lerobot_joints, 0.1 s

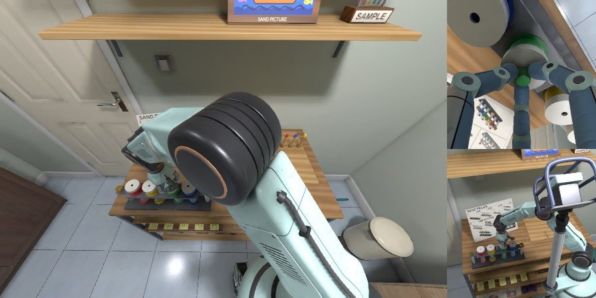R joints -54 37 92 -11 49 -48, 341 436 188, 8 -4 -100, -34 94 -6, 15, tips 0 -13 147, 15 9 147, -14 8 147. Torso joints 320. Base. Head 0 50. Camera 45 210 768, 64 0 -76, 0 -100 0
{"j1.pos": -54.2, "j2.pos": 36.7, "j3.pos": 91.5, "j4.pos": -11.1, "j5.pos": 48.9, "j6.pos": -48.3, "grip.pos": 11, "thumb_x.pos": 0.0, "thumb_y.pos": -13.3, "thumb_z.pos": 147.1, "index_x.pos": 14.7, "index_y.pos": 9.0, "index_z.pos": 146.6, "middle_x.pos": -13.9, "middle_y.pos": 8.3, "middle_z.pos": 146.7, "t1.pos": 320.4, "forward.pos": 0.0, "left.pos": 0.0, "turn_left.pos": 0.0, "pan.pos": 0.0, "tilt.pos": 49.9}

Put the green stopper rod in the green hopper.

{"j1.pos": -54.2, "j2.pos": 36.7, "j3.pos": 91.5, "j4.pos": -11.1, "j5.pos": 48.9, "j6.pos": -48.3, "grip.pos": 20, "thumb_x.pos": 0.0, "thumb_y.pos": -21.4, "thumb_z.pos": 147.0, "index_x.pos": 19.0, "index_y.pos": 11.1, "index_z.pos": 146.6, "middle_x.pos": -18.2, "middle_y.pos": 10.4, "middle_z.pos": 146.6, "t1.pos": 320.4, "forward.pos": -0.1, "left.pos": 0.2, "turn_left.pos": 0.0, "pan.pos": -0.2, "tilt.pos": 49.9}
